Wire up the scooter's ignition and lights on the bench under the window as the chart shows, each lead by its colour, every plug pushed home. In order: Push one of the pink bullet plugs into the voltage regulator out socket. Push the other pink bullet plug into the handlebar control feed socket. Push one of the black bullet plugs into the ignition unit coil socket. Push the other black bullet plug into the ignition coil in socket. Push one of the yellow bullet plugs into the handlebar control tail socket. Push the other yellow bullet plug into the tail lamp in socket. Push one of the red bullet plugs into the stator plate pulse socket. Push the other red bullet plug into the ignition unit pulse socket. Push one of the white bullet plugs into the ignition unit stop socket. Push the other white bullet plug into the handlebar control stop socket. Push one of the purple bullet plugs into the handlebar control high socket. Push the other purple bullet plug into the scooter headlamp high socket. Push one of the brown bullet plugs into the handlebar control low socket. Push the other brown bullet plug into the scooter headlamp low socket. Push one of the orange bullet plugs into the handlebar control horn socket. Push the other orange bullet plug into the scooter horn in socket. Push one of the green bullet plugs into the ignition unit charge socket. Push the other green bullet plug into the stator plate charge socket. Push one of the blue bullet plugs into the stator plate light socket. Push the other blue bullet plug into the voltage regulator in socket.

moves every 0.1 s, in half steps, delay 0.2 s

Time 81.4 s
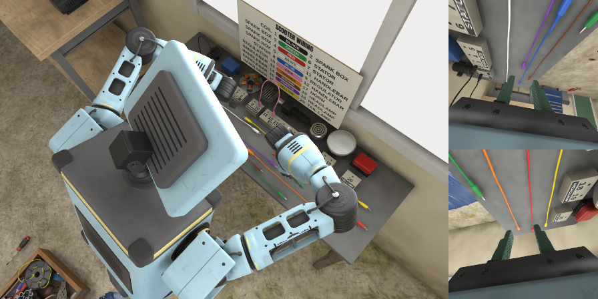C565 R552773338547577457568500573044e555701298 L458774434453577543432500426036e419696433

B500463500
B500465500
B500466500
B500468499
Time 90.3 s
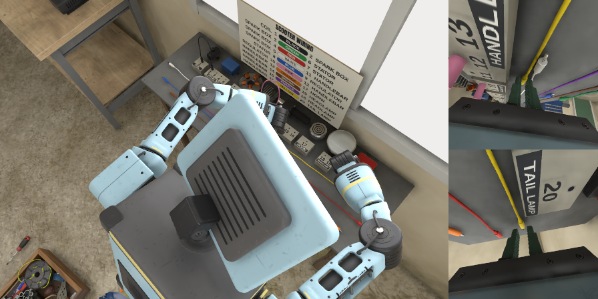C565 R600791324547577456568500573018e578714281 L500795418453576545431500427010e461711397

R500512500
hold
R501504502500500500483
hold
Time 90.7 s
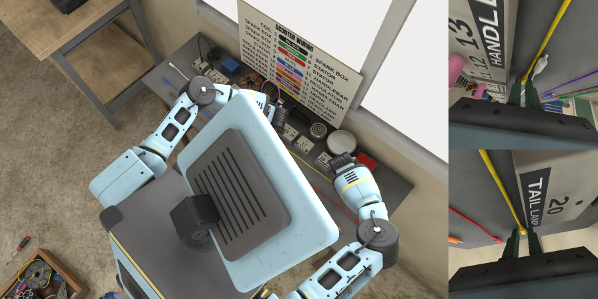C565 R600794324547577456568500573017e577715281 L500795418453576545431500427010e461711397

hold
hold
hold
R497500499503502501500 L499502498499500498500
R492494497505504502500 L497496493498498494500
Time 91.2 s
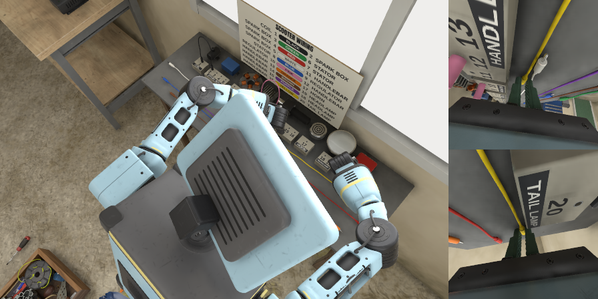C565 R600794325547576456568500573010e577715281 L500795418453576545431500427010e461711397

R480476493513510501500 L492480479497492486500
R466456490524516501500 L488462464497486475500
R456446485534522504500 L488448453498480467500
R453444488539526506500e535456435 L493448449497474460500
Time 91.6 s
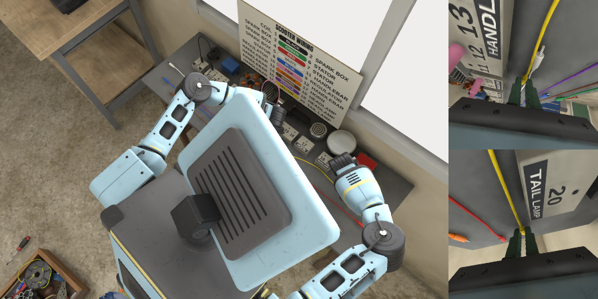C565 R597791324545580460572495570010e579713279 L499792416457580542434505425010e458709399

R461452498548532507500e532464434 L511454451495470453500
R469462508554536507500 L529464454494466446500
R478472515557538508500 L542472460495464444500
R483470522561540508500 L550470463497464441500e458494508
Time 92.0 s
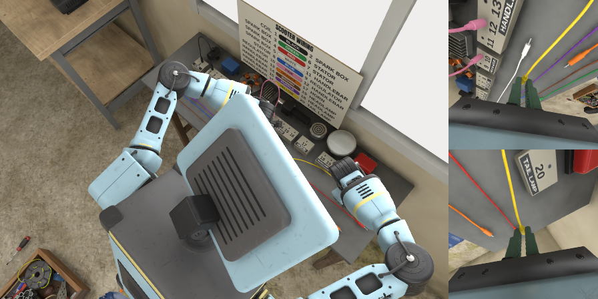C565 R587779322534592483586476545010e588704261 L500781404482593532459522412010e441701405

R483474522561540508500 L552474463494464440500e462500506
R485472521561540508500 L553472465495462438500
R485470523561540508500 L552470467495462438500
R487470522560540507500 L552468467496464439500
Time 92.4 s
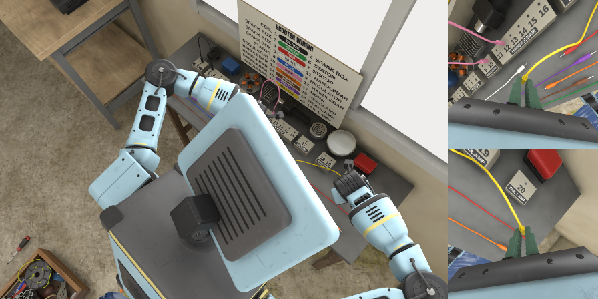C565 R584773327529594517595470505010e592705246 L511774396516595528497529404010e432701406

R488468520560540507500 L552468467496464439500
R488468520561538508500 L550468468496462439500
R491470521559536507500e498530467 L549470472495464442500
R496478523553534505500e497534482 L550478479496468446500
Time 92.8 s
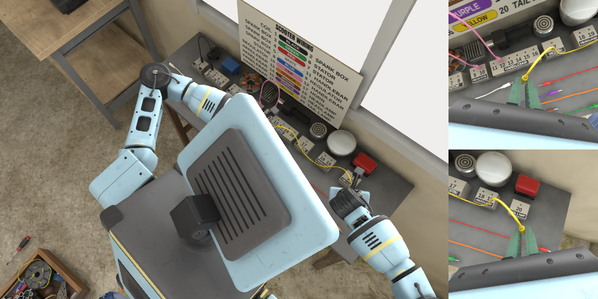C565 R581766331534581548592482465010e593711235 L522767389548581533534518408010e429707407

R510502531540526504500e496538500 L551500498497476460500
R523528538525516503500e495540515 L551526516499486475500
R536546548511508502500e494532528 L554544535499494487500
R541558551e492530535 L553558542
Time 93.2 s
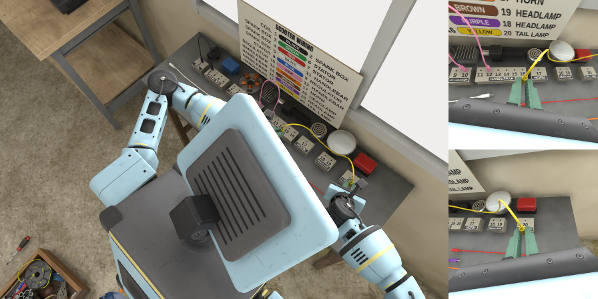C565 R583765338542565563583499445010e592718234 L533766387564565541553501415010e434716405

R539554545e492526535 L546554540
R532548537e493522531 L538548532
R520530524e495514521 L523532521
R509512512e497504510 L511514511
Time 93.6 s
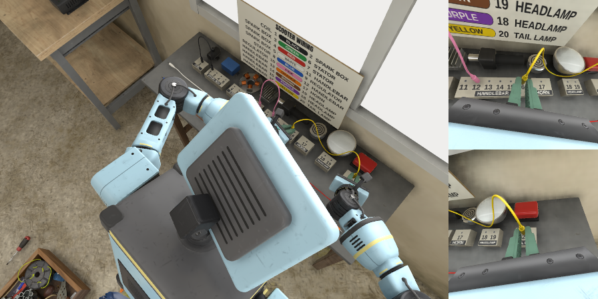C565 R591777348543565563583500444010e590724241 L543777395564564542554500416010e440721403

R503506501
hold
R500502500 L500502500
hold
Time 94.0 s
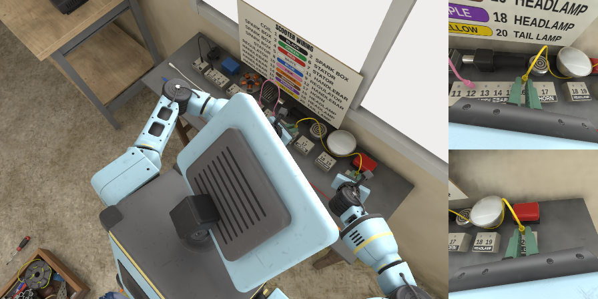C565 R592778349543564563583500444010e590724243 L545779396564564542554500416010e441722403

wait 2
R500502500 L500502500
R499504503
R500504504 L502504499
R500504504 L502506499
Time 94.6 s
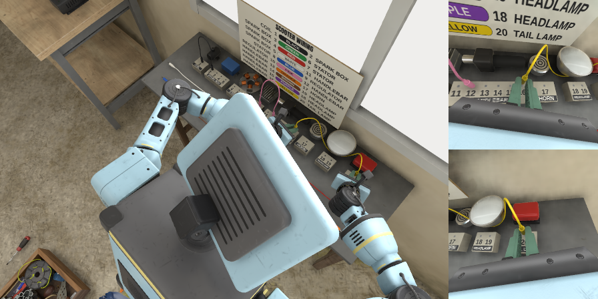C565 R592779350543565563583500444010e590725243 L545779397564564542554500416010e441722403

R501506502 L502508499
R501508502 L500508500
R500508500 L500508500
R500510500 L500510500
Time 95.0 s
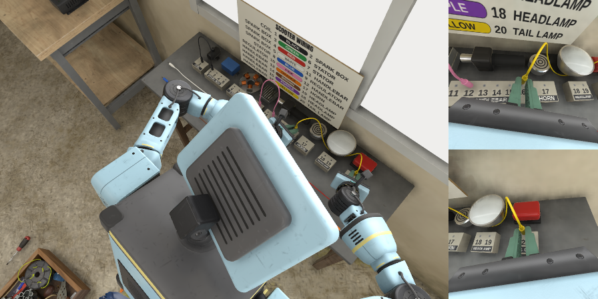C565 R592780350543565563583500444010e589725244 L545781396564564541554500416010e441723402

R500510500 L500512500
R500510500 L500512500
R500510500 L500510500
R500510500 L498514501
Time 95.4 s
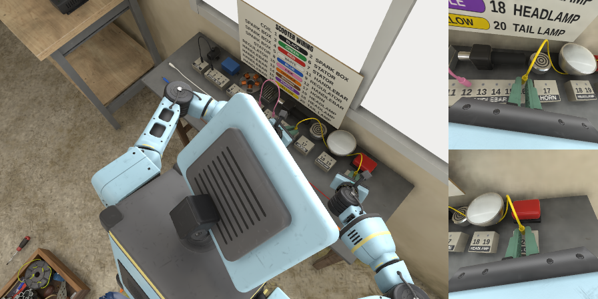C565 R592782350543564563583500444010e589727244 L545782396565564542554500416010e441725402

R500512500 L499514503
R500512500500500500500 L499514503
R500514500 L499514503
R501514502 L499516503
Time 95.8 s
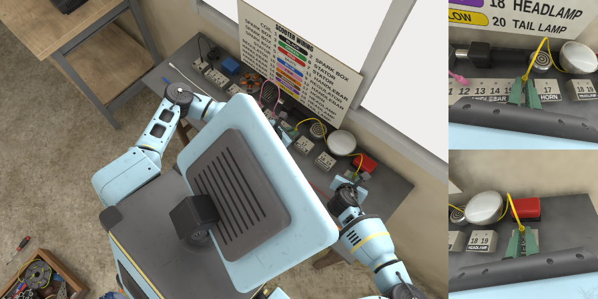C565 R592783350543564564583500444010e589727244 L545784396565564541554500416010e441726402

R501516502 L499520503
R501520502 L499522503e507504497
R501520502 L499522503e508502499
hold
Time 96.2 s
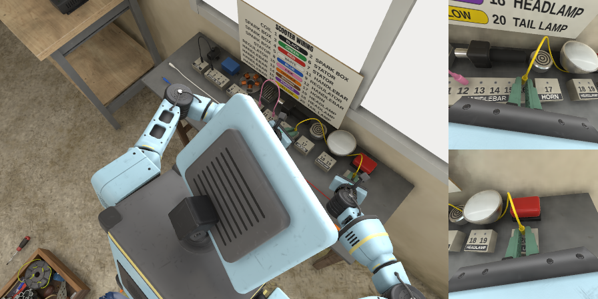C565 R592785350543563564583500444010e588729244 L545786396565563542554500416010e442727401

hold
hold
R500506500498500501500 L499508503501500502500
R500500500500500500515 L498502501500500500514
R500500500500500500508 L500500500500500500508
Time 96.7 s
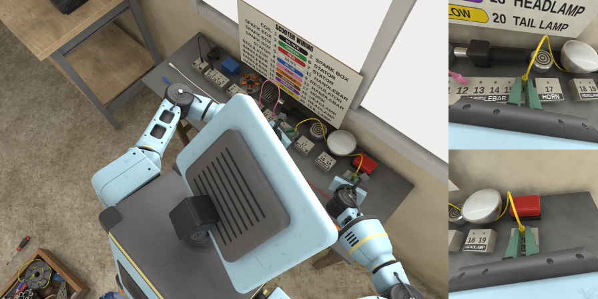C565 R592785350544563564583500444010e588729244 L545786396566563542554500416010e442727402

hold
L500498500
hold
R499498498 L497500499
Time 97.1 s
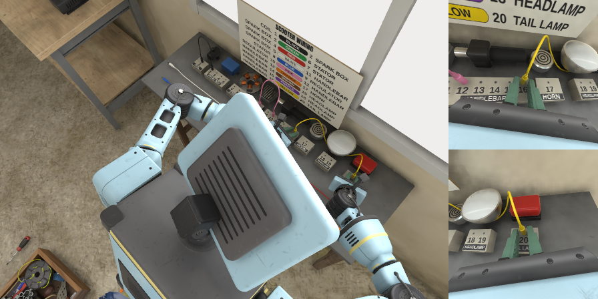C565 R592785350544563564583500444018e589730244 L545786396566562542554500416018e441727402

R495494493e503490497 L494494496
R488480481 L480480486
R478466466 L465466477
R465450449 L448452465e466474513
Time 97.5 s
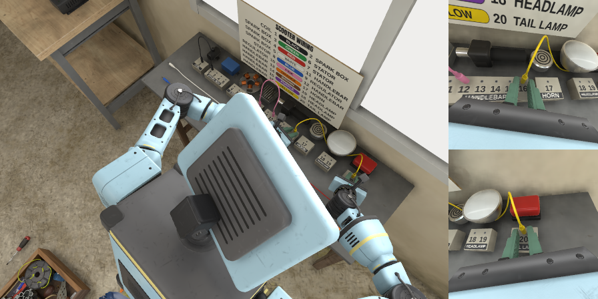C565 R591784349544563564583500444018e589729243 L544785396566562542554500416018e441727402

R458438437498500501526 L438442456501500502526
R459442434491494499500e509460451 L439444453502506510500
R467454438480488499500e508452460 L447456458501512519500
R482480449464478497500e507448480 L467480465502524532500
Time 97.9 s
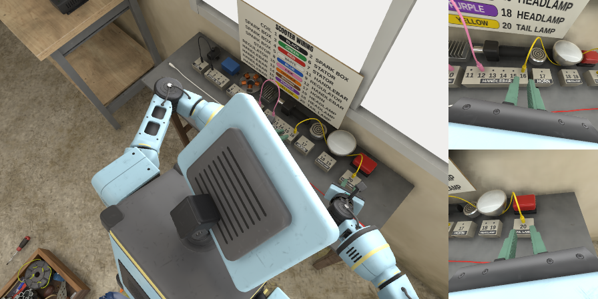C565 R583771336543565563584498445042e591722232 L531772386565564542552502415031e432720405

R494502457449468496500 L484502470503534546500
R504512462440462495500 L496512474503538552500
R508514460436462495500 L497514475504540554500
R508514460436460495500 L495514476505542556500
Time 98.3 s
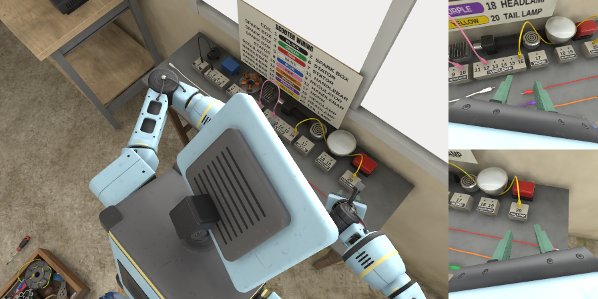C565 R580770325533582547593481468044e592711230 L526771380552580531529518406044e435709406

R508512460436460495500 L493512477505542556500
R510512460436462495500 L493512477505540556500
R510510460438462494500 L494512479505540556500
R510508460438460494500e493474559 L494510479504542554500e577478466
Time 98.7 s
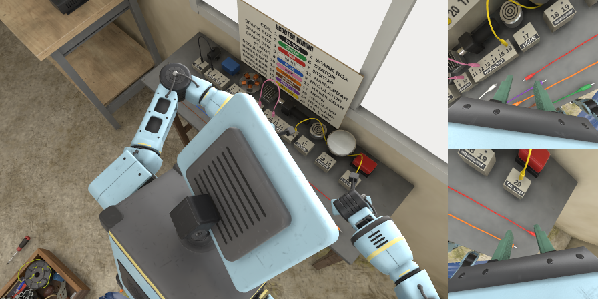C565 R582773317528595513595471508044e592704239 L525774375523594523490526404044e449702402

R512506459438460494500 L495508481504542554500
R513506463438462494500 L494508485504540554500
R516514468440464493500 L498510488503538552500
R523530487448468494500 L504516500504534543500
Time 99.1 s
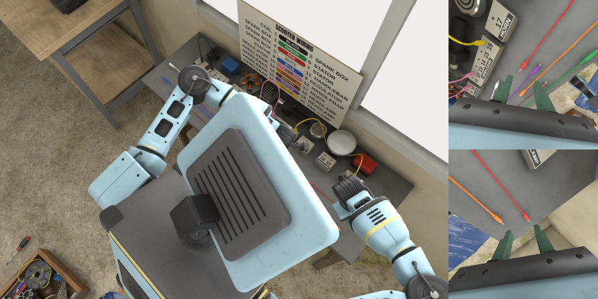C565 R585774308533592478586480547044e591700251 L523776371491596525452518414044e465699394

R527546503460474496500 L514520514503528535500
R527556513471480496500 L519522522504520526500
R527554520480486497500 L520520524504514520500
R518536514487492499500 L513514516502510512500
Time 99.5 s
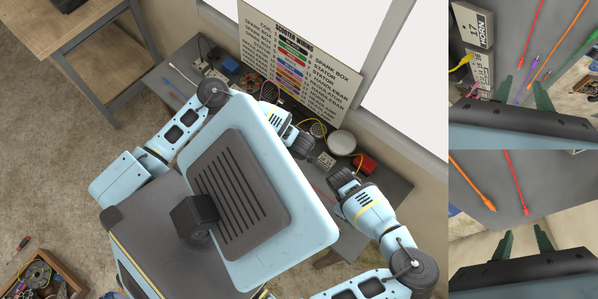C565 R590783307542580458574496567044e587705264 L526780373471590531432503427044e476702386

R507518508493496498500 L507506508
hold
R500502500 L500502500500500500500
hold
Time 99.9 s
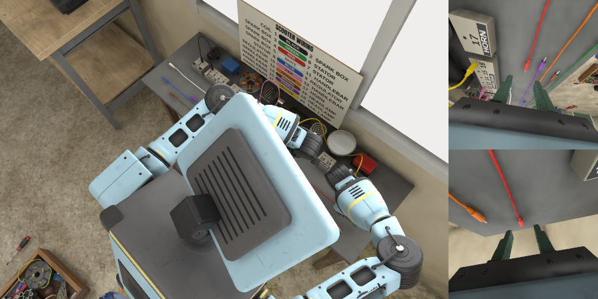C565 R593788309545577454571501570044e584709269 L528782375467588534429500430044e479704384

hold
hold
R506506493502498499474
R512512487e505498492
R510516487
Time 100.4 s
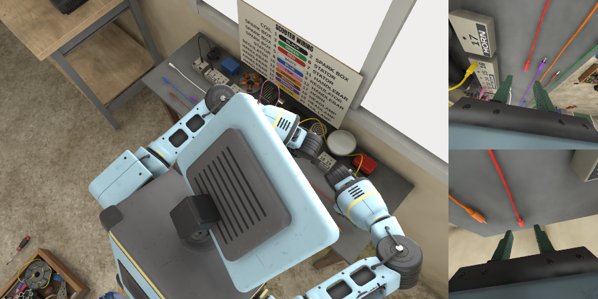C565 R593788309545577454571500570044e584709269 L528782375467588534429500430044e479705383

R502516495
R500518500
R500518500
R500514500
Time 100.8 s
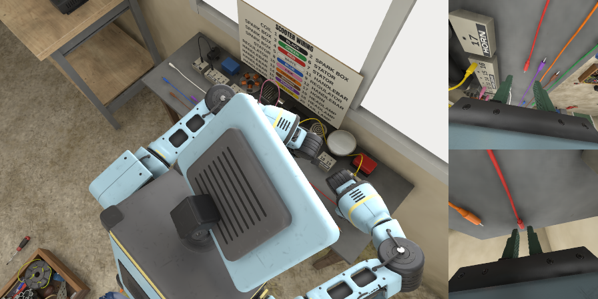C565 R594792307546577455571499571018e585710268 L528782375467588534429500430044e479705384

R500512500
hold
R500504500
R500504500500500500482
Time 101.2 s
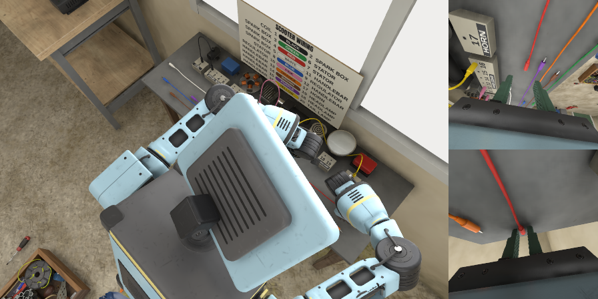C565 R595794308546577455571500571018e585712269 L528782375467588534429500430044e479705384

hold
hold
L501500502
hold
